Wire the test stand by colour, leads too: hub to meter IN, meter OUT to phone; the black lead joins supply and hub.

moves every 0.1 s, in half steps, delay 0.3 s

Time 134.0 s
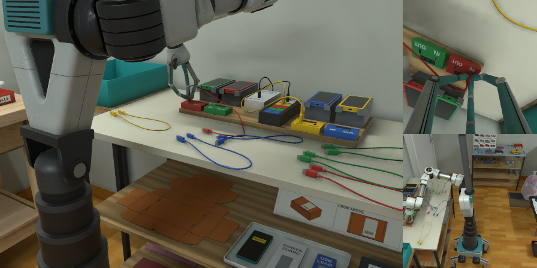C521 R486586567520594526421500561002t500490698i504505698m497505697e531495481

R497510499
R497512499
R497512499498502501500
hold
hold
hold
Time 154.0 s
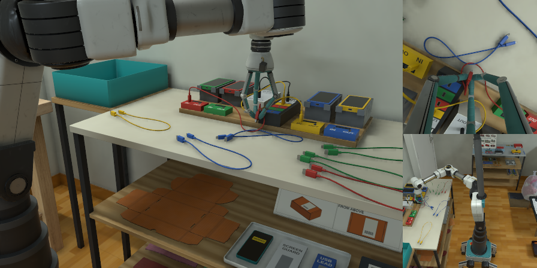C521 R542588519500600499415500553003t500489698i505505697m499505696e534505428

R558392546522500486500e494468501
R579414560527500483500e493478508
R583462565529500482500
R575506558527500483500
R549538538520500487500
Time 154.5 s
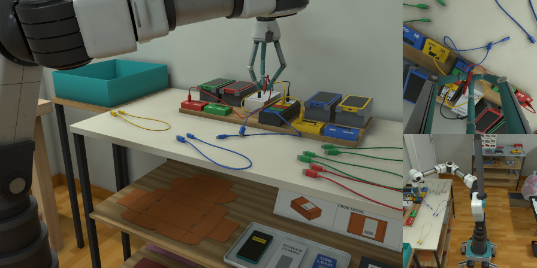C521 R552563526507599512415500553003t500489698i505505697m499505696e533495426

R524548517513500491500
R505536504
hold
hold
R497498499502500499500
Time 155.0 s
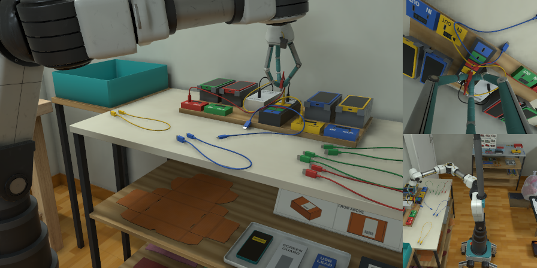C521 R563569535516596525415500553003t500489698i505505697m499505696e534500425

hold
hold
hold
R501498484511506492500
R505500470524512485500
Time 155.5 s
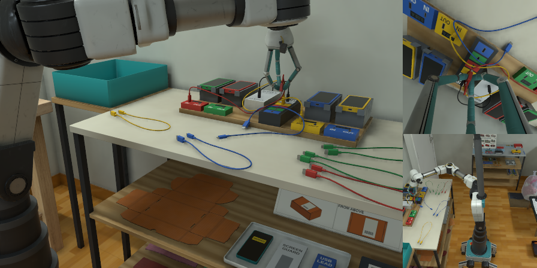C521 R563570535516595526415500553003t500489698i505505697m499505696e535500425

R507502458534516482500
R505506457535514484500e526524398
R501520468528510488500
R498528479519506493500
R497524490
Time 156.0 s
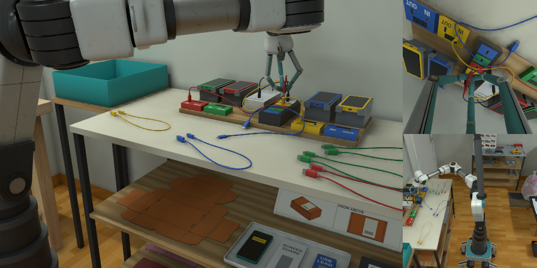C521 R566570530528588539420499560003t500489698i505505697m499505696e539503409

hold
R497500499502500499500
hold
hold
hold
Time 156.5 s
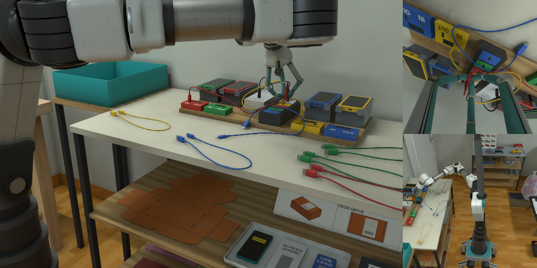C521 R566574528532583545421497562003t500489698i505505697m499505696e540507403

hold
R496510502
R495522507
R492528511
R491522514
R490514516
R491506518
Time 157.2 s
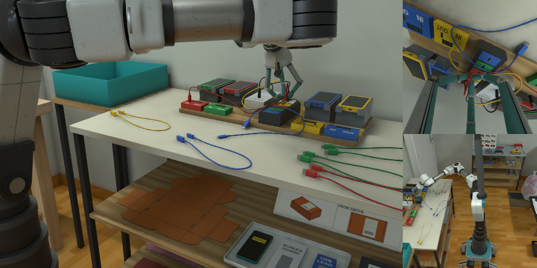C521 R566576528532583545421497562003t500489698i505505697m499505696e540508404

R491502521
R490500523
R491498521
R491498521
hold
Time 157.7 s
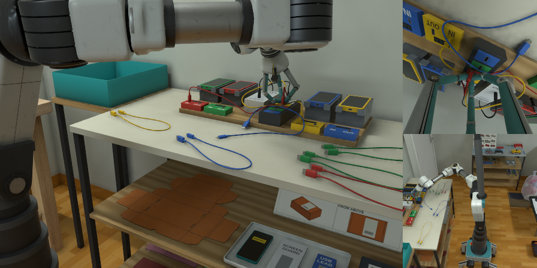C521 R565580532532583545421497562003t500489698i505505697m499505696e539509408

R495498507
hold
hold
hold
hold
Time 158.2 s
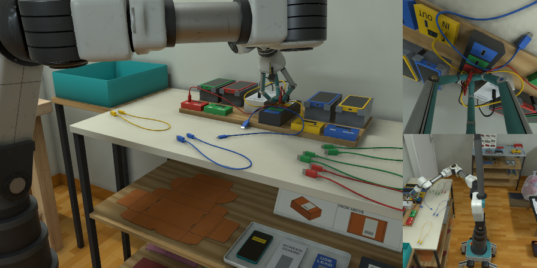C521 R564580536532583545421497562003t500489698i505505697m499505696e539509411

hold
R496498497505496497500
R494500497512494496500
R495500494512494496500
R495498498
R496500500
R496504500
R497506499
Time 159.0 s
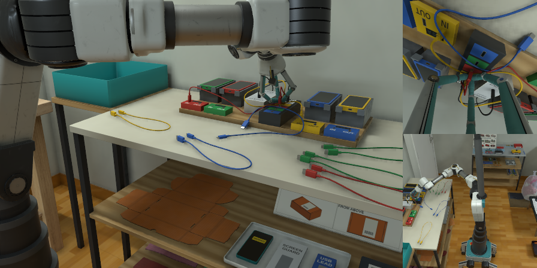C521 R563580536532580551420495559003t500489698i505505697m499505696e540511407

R497506499
R497504499
hold
hold
R497504499
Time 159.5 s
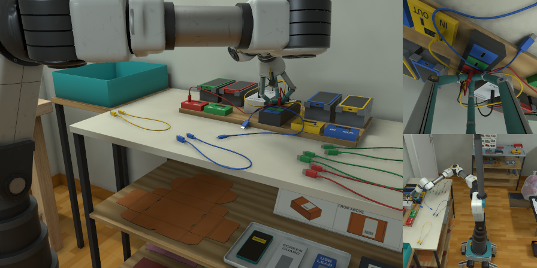C521 R563581536532580551419495559003t500489698i505505697m499505696e540512407

R497506499500504500500
R496508497
R496510497498506501500
hold
hold
hold
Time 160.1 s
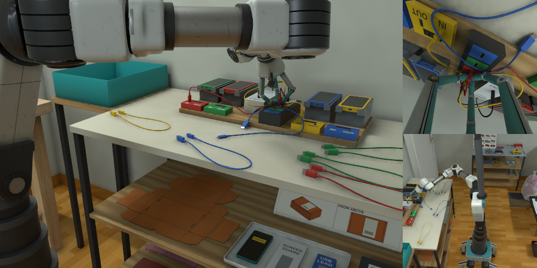C521 R563581536533579551421495561003t500489698i505505697m498505696e540512408

R497510499500502500500
R496512497500504500500
R495514498498506501500
R495516498498506501500
hold
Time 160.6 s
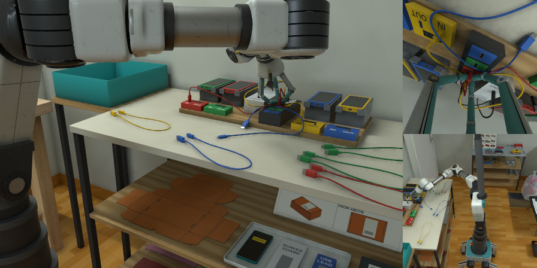C521 R563582536534579550422495562003t500490698i505505697m498505696e539512408

hold
hold
R496516497498502501500t500531486i466479479m531478480e500500504
R495518496498506501500i465478478m532477479
R495520496
R494522497498506501500
